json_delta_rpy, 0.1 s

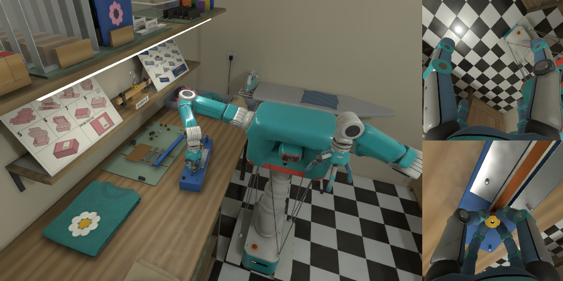R 269 -449 905, -1 1 -100, 9 100 1, 16, tips 0 -15 122, 14 0 122, 0 15 122, -15 0 123. L 399 131 1164, 1 0 -100, 0 -100 0, 126, tips 0 73 123, 73 0 123, 0 -73 123, -73 0 123. Base. Camera 1165 -82 1773, -78 -24 -58, -32 95 4

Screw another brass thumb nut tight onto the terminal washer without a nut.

{"right": {"grip": 0.15, "thumb": {"thumb_x": 0.0, "thumb_y": -1.3, "thumb_z": 0.1}, "index": {"index_x": 1.3, "index_y": 0.0, "index_z": 0.1}, "middle": {"middle_x": 0.0, "middle_y": 1.4, "middle_z": 0.1}, "ring": {"ring_x": -1.3, "ring_y": 0.0, "ring_z": 0.1}}}
